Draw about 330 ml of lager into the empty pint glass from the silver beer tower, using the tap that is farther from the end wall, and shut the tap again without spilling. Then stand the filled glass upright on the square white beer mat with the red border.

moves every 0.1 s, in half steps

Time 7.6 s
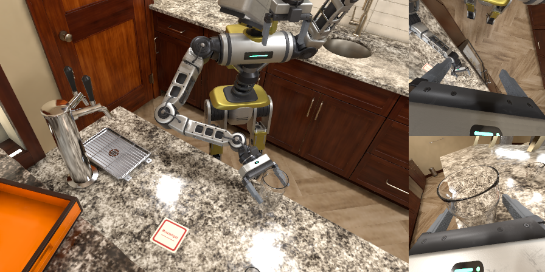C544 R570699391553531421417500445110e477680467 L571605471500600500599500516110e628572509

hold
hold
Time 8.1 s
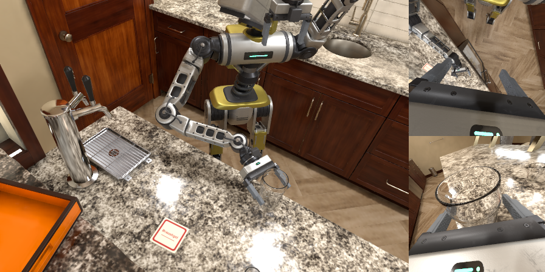C544 R571699391553531421417500445109e477680466 L571605471500600500599500516110e628572509

R500500500500500500460
R500500500500500500460
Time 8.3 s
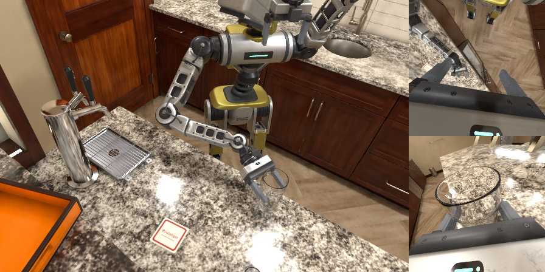C544 R571699390553531421417500445081e477680466 L571605471500600500599500516110e628572509

R500500500500500500490
R500500500500500500490
R496492501500500500490
R490474503500504500500
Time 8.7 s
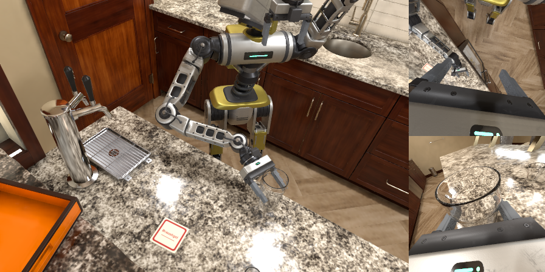C544 R571699391552531421417500445081e477680466 L571605471500600500599500516110e628572509

R470462511500510500500
R439468521500520500500
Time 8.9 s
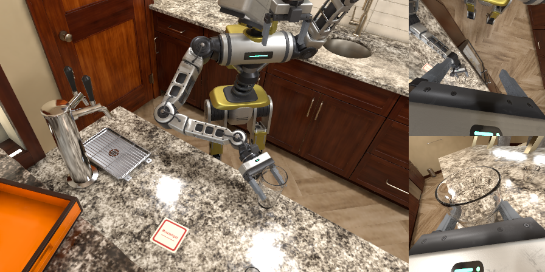C544 R568695392550531419415500448081e475679467 L571605471500600500599500516110e628572509

R411480530500530500500
R396488536497536499500
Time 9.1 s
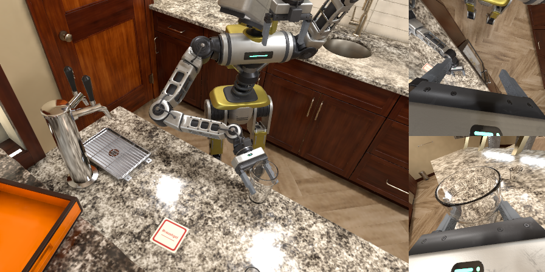C544 R559693395541532414410500457081e470679470 L571605471500600500599500516110e628572509

R390492538497538499500
R388494539500540500500
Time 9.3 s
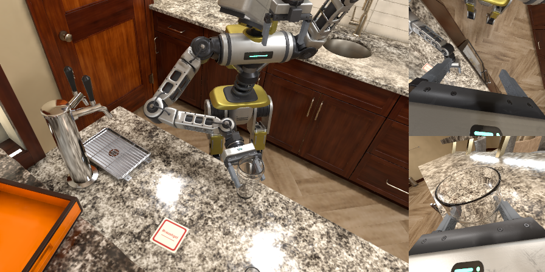C544 R550692398532531410406500466081e464679475 L571605471500600500599500516110e628572509

R387494539500540500500
R387496541500540500500
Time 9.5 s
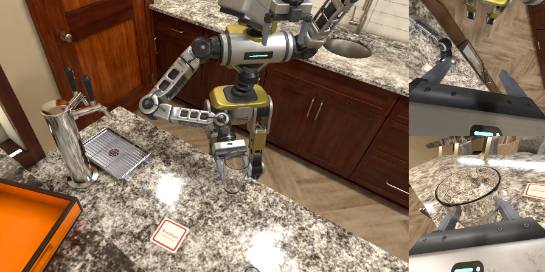C544 R535692403515531406401500484081e459678480 L571605471500600500599500516110e628572509

R387496541498538501500
R387494541498540501500
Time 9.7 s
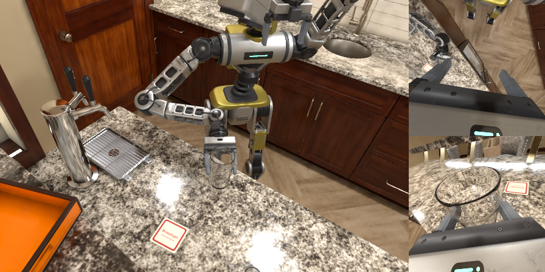C544 R523692408502531405400500498081e454677484 L571605471500600500599500516110e628572509

R388494543498540501500
R388494543499540498500
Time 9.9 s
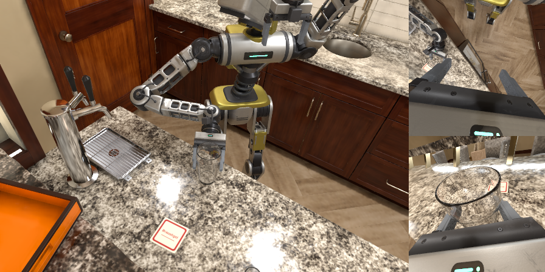C544 R511691412488531406401499512081e450674489 L571605471500600500599500516110e628572509

R386496546500540500500
R386496546500540500500
